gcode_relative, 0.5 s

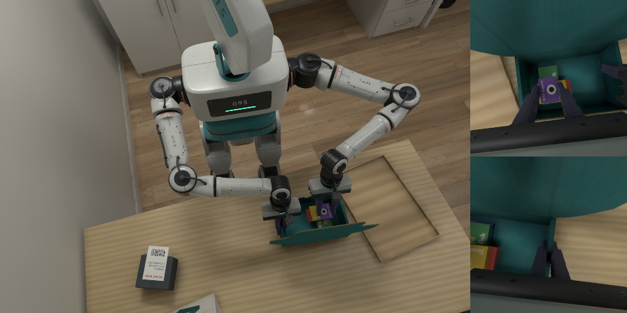R 496 84 36, 33 0 -94, 0 -100 0, 9. L 459 252 89, 34 1 -94, 1 -100 -1, 41. Base. Camera 709 -34 1174, -43 -1 -90, 14 99 -7

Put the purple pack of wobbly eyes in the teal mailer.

T1 G91 G1 X0.0 Y0.0 Z0.0 A0.0 B0.0 C0.0 S0.4
T2 G91 G1 X-0.4 Y-0.5 Z-23.3 A-0.3 B-0.1 C-0.2 S31.1
